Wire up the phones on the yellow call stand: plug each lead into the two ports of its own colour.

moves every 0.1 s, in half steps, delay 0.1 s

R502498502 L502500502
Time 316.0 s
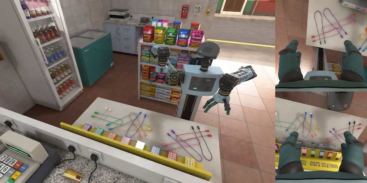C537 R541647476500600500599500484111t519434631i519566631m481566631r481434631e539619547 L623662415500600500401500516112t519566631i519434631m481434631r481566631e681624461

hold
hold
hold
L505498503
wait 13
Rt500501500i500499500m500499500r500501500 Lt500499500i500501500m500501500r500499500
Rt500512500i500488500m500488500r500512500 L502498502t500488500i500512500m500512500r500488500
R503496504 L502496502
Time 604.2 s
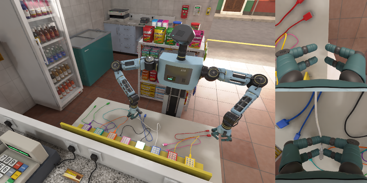C537 R493738474499600500440499420000t519495606i519505606m481511607r481490607e457643529 L648729409500600500591500459016t519516609i519484609m481484609r481516609e698635452

R516370440502382500500
R516388434502378500500e495468460
R516422422502376500500e497472429
R516460410502376500500
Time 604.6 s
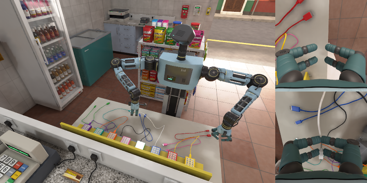C537 R495720463500600500503500400000t519495606i519505606m481511607r481490607e457638524 L648729409500600500591500459016t519516609i519484609m481484609r481516609e698635452

R515512406500376500500
R516556408500378500500
R510594411498378500500
R506616409498382500500e540540383
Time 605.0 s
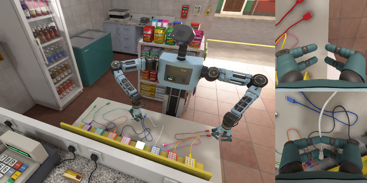C537 R497723450500600501559501419000t519495606i519505606m481511607r481490607e458638511 L648729408500600500591500459016t519516609i519484609m481484609r481516609e698635452

R497620407498400500500
R491612408498424500500
R488588421498456500500
R487564439
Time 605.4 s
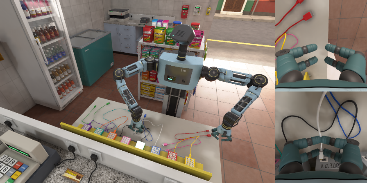C537 R497744433500600501593501464000t519495606i519505606m481511607r481490607e467647490 L648729408500600500591500459016t519516609i519484609m481484609r481516609e698635452

R489536463496494501500
R493520483
R495508495
hold
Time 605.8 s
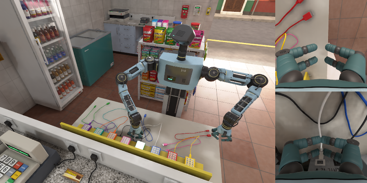C537 R495748428500600500594500467000t519495606i519505606m481511607r481490607e470651486 L648729409500600500591500459016t519516609i519484609m481484609r481516609e698635452

hold
hold
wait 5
R496500499496500501500
R493500495494500501500
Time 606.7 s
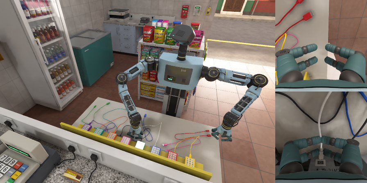C537 R495749428499600499594500466000t519495606i519505606m481511607r481490607e470651486 L648729409500600500591500459016t519516609i519484609m481484609r481516609e698635452

R492500491
R494500489
R494500487
R494498487
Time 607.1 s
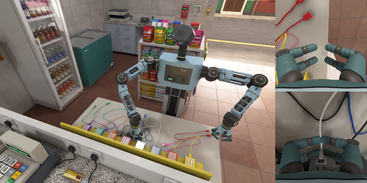C537 R494749426499600497594500466000t519495606i519505606m481511607r481490607e470651486 L648729409500600500591500459016t519516609i519484609m481484609r481516609e698635452

R494498487
R494498487
R493498485
R493500483
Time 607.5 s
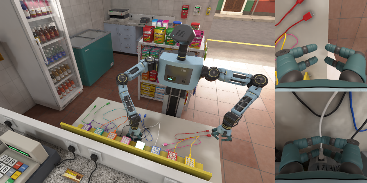C537 R493749424499600497594500467000t519495606i519505606m481511607r481490607e471652485 L648729409499600500591500459016t519516609i519484609m481484609r481516609e698635452

R491500481
R490500479
hold
hold
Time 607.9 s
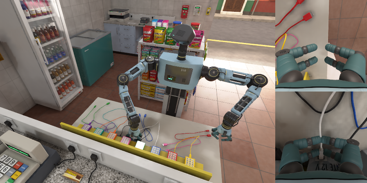C537 R493749423499600497594500466000t519495606i519505606m481511607r481490607e472652484 L648729409499600500591500459016t519516609i519484609m481484609r481516609e698635452

hold
hold
R495500495
R498500502t500513488i500481480r500521479
R499500504t500508492i500486486m500483485r500517485
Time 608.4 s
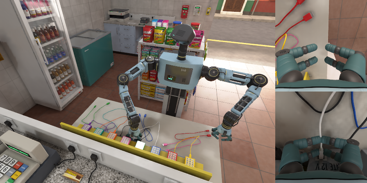C537 R493749423499600497594500467000t519495606i519505606m481511607r481490607e471652484 L648729409499600500591500459016t519516609i519484609m481484609r481516609e698635452

Rt500498499i500499497m500494496r500505496
Rt500490502i500510502m500504501r500495501
Rt500489503i500512503m500505502r500494502
Rt500489503i500512503m500506502r500494502
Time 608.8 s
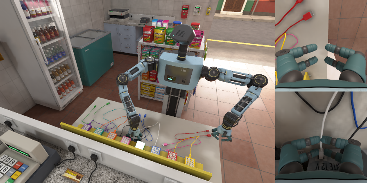C537 R493749423499600497594500466007t519487608i519511608m481514608r481487608e471652485 L648729408500600500591500459016t519516609i519484609m481484609r481516609e698635452

Rt500495502i500507502
Rt500499501i500502501m500502501r500499501
Rt500502500i500499500m500499500
R500498502m500499500
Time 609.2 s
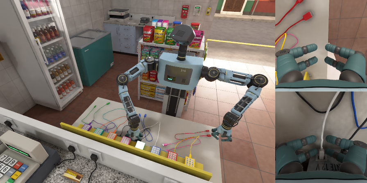C537 R493749423499600497594500466018t519483610i519517609m481517609r481483609e471652485 L648729409500600500591500459016t519516609i519484609m481484609r481516609e698635452

hold
hold
R504478501t500495500i500504500m500504500r500496500
R516458501500502500500e495474497
R552446497500516500500m500504500
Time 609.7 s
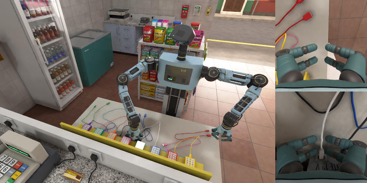C537 R493747423499600497594500466019t519482609i519518609m481518609r481482609e471650485 L648729408500600500591500459016t519516609i519484609m481484609r481516609e698635452

R592448493500532500500
R634464486502556500500
R659480481502574498500e563508432
R673492477502590498500
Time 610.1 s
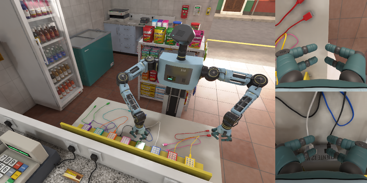C537 R508740421498600498586500448025t519479609i519520609m481520609r481480609e475648478 L648729409500600500591500459016t519516609i519484609m481484609r481516609e698635452

R679498476502598498500
R679498476502598498500
R673502477499592496500e615534439
R655516480499576496500e617534450
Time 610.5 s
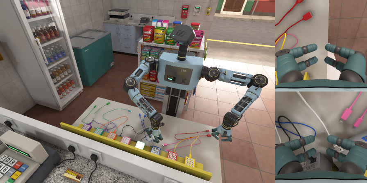C537 R537740416498600500548501412025t519479609i519520609m481521609r481480609e492653466 L648729408500600500591500459016t519516609i519484609m481484609r481516609e698635452

R631532482497556496500e611536464
R590546490500534498500
R550548497
R518536501
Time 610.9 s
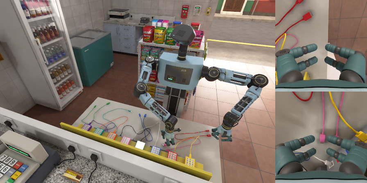C537 R558745413499600501519501402025t519479609i519520609m481521609r481480609e508659461 L648729408500600500591500459016t519516609i519484609m481484609r481516609e698635452

R502522502
hold
hold
hold
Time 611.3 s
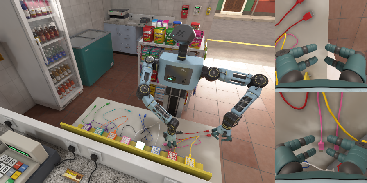C537 R559749413500600501517501402025t519479609i519520609m481521609r481480609e509661462 L648729409500600500591500459016t519516609i519484609m481484609r481516609e698635452

hold
R500508502
R503520504498500500500
R503530504
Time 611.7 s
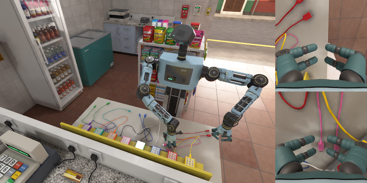C537 R559750413500600500517500402025t519479609i519520609m481521609r481480609e510661462 L648729409500600500591500459016t519516609i519484609m481484609r481516609e698635452

R503534504498502498500
R500532502
R498524502
R498514502
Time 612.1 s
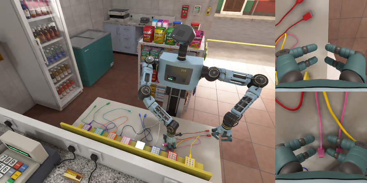C537 R559755413500600500517500401025t519479609i519520609m481521609r481480609e512664463 L648729409500600500591500459016t519516609i519484609m481484609r481516609e698635452

R498510502
Rt500505500i500495500m500495500r500505500
hold
hold
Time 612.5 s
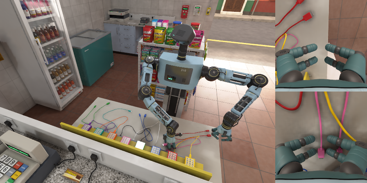C537 R559755413500600499517499401021t519482608i519519609m481519609r481482608e512665463 L648729409500600500591500459016t519516609i519484609m481484609r481516609e698635452

Rt500504501i500496501m500496501r500504501
Rt500504501i500496501m500496501r500504501
Rt500504501i500496501m500501501r500499501
Rt500504501i500496501
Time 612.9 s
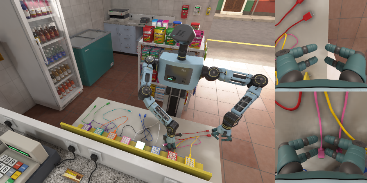C537 R559755413500600499517499401009t519488608i519514609m481515609r481486608e512665463 L648729409500600500591500459016t519516609i519484609m481484609r481516609e698635452

Rt500504501i500495501
Rt500504501i500496501
Rt500504501i500496501
Rt500504501i500496501
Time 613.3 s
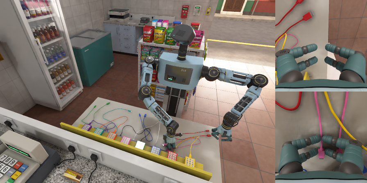C537 R559755413500600499517499401000t519493608i519508608m481516608r481485608e512665463 L648729409500600500591500459016t519516609i519484609m481484609r481516609e698635452

Rt500504501i500496501
Rt500504501i500496501
Rt500505500i500495500
Rt500503497i500495496m500494497r500505497
Rt500509492i500485487m500484489r500516489
Rt500514485i500478477m500477479r500523479
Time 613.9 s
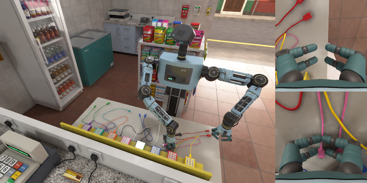C537 R559755413501600499517499401000t518495609i519508609m481515608r481485608e512665463 L648729409500600500591500459016t519516609i519484609m481484609r481516609e698635452

Rt500515485i500477475m500477478r500523478
hold
Ri500478477
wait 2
R495476507
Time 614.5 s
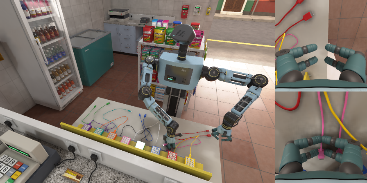C537 R559755413500600499516499401000t519496607i519507607m481513607r481487607e513665463 L648729409500600500591500459016t519516609i519484609m481484609r481516609e698635452

R490446510498500500500
R473408519498498500500e432442494
R455386533498496502500e411426502
R437374546499494506500e404418509
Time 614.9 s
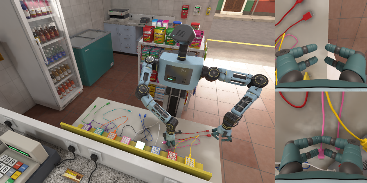C537 R556744415500600498517498402000t519496607i519507607m481513607r481487607e503658462 L648729408499600500591500459016t519516609i519484609m481484609r481516609e698635452

R428372554499494508500e402418522
R421374559500492510500e406416531
R418376562502492510500
R416378562502490512500
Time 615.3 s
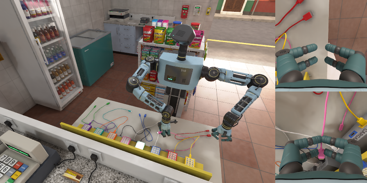C537 R546726422496600496521497402000t519496607i519507607m481513607r481487607e491648465 L648729409499600500591500459016t519516609i519484609m481484609r481516609e698635452

R418376562501490514500
R422374561501490514500
R428370560499488514500
R435366556499488514500e452424562
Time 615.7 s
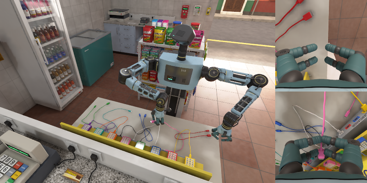C537 R531704433489599495527498404000t519496607i519507607m481513607r481487607e475633477 L648729409499600500591500459016t519516609i519484609m481484609r481516609e698635452

R441362553497488517500
R448358550498488521500
R456356547496488523500
R463354543494486525500
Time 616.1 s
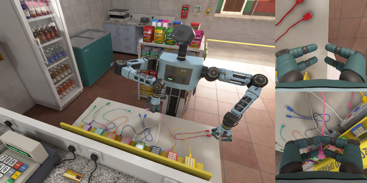C537 R522681441480598491534498406000t519496607i519507607m481513607r481487607e469621487 L648729409500600500591500459016t519516609i519484609m481484609r481516609e698635452

R470352538493486528500
R476350535491486528500e511412539
R480348534489486528500e521394549
R482346534489484528500e531378568
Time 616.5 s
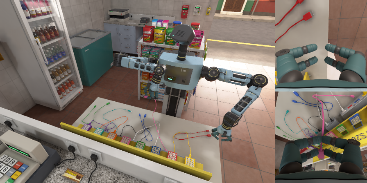C537 R518657446468593483542498409000t519496607i519507607m481513607r481487607e470608493 L648729408500600500591500459016t519516609i519484609m481484609r481516609e698635452

R484346533487484529500e539380582
R484346533487484529500e539400582
R483346531485484529500e539418582
R483348531485484529500e532440574
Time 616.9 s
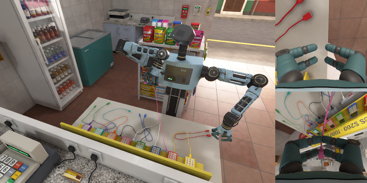C537 R515632450455585473550499414000t519496607i519507607m481513607r481487607e475591507 L648729409500600500591500459016t519516609i519484609m481484609r481516609e698635452

R483348530483482530500e528454564
R483348530481482530500e522468553
R483348530479482530500e519474547
R483348530479482528500e519478547
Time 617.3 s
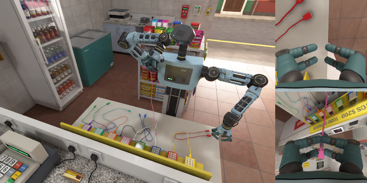C537 R512607454446574460559499419000t519496607i519507608m481513607r481487607e479585517 L648729409500600500591500459016t519516609i519484609m481484609r481516609e698635452

R483352530479482528500i500478476e519478549
R484370525480484526500e518482545
R487396521484486521500e515486536
R490430514488490514500
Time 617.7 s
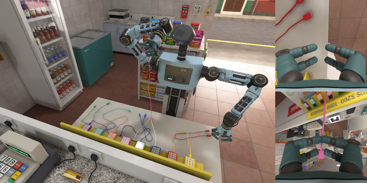C537 R510585458441561447567499426000t519496607i519507608m481513607r481487607e482581524 L648729409500600500591500459016t519516609i519484609m481484609r481516609e698635452

R493460507
R497482505495498505500
hold
hold
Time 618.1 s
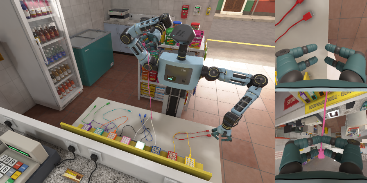C537 R509580458441557444569500427000t519496607i519506608m481513607r481487607e483581525 L648729408500600500591500459016t519516609i519484609m481484609r481516609e698635451

hold
hold
hold
hold
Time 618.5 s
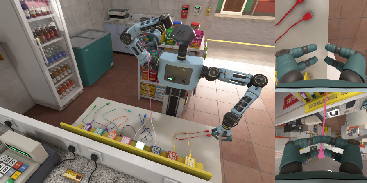C537 R509580458440557443569500427000t519496607i519506608m481513607r481487607e483581525 L648729409500600500591500459016t519516609i519484609m481484609r481516609e698635452

hold
hold
hold
hold
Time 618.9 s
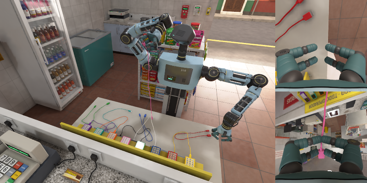C537 R509580458440557443569500427000t519496607i519506608m481513607r481487607e483581525 L648729409500600500591500459016t519516609i519484609m481484609r481516609e698635452

hold
hold
hold
hold
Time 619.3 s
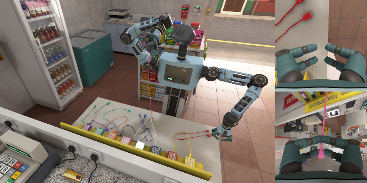C537 R509580458440557443569500427000t519496607i519506608m481513607r481487607e483581525 L648729409500600500591500459016t519516609i519484609m481484609r481516609e698635452

R514502510500494500500
R528506517500488500500
R541508523500484500500
R545510524500482498500
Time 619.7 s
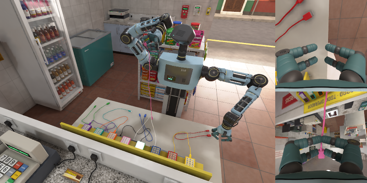C537 R513581460443557440572500431000t519496607i519506608m481513607r481487607e483581526 L648729409500600500591500459016t519516609i519484609m481484609r481516609e698635452

R545510524500482498500
R545510524500482498500
R543510525500482500500
R543512527500482500500e501500492
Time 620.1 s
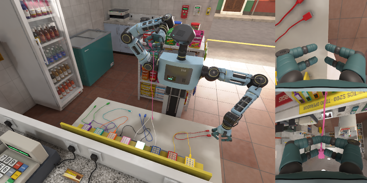C537 R521583463450557435579499438000t519496607i519506608m481513607r481487607e483581527 L648729409500600500591500459016t519516609i519484609m481484609r481516609e698635451

R545512526500482500500
R545510526502482500500
R545510524502482500500
R543510525502482500500
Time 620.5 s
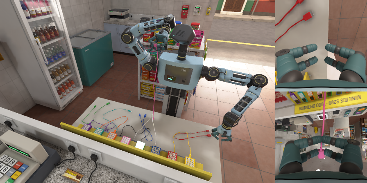C537 R528584467456557430585500447000t519496607i519506608m481513607r481487607e484580526 L648729409500600500591500459016t519516609i519484609m481484609r481516609e698635452

R543510525500482500500
R541510525500482498500
R530508519
hold
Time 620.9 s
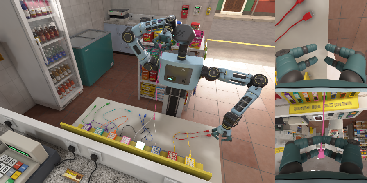C537 R535586470463557426589500455000t519496607i519506608m481513607r481487607e485579526 L648729409500600500591500459016t519516609i519484609m481484609r481516609e698635452

hold
hold
hold
hold
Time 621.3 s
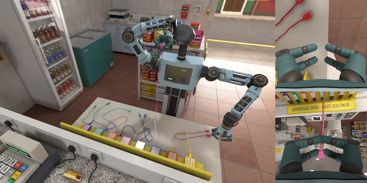C537 R536586470464557426590499456000t519496607i519506608m481513607r481487607e485579526 L648729409500600500591500459016t519516609i519484609m481484609r481516609e698635452

hold
hold
hold
hold
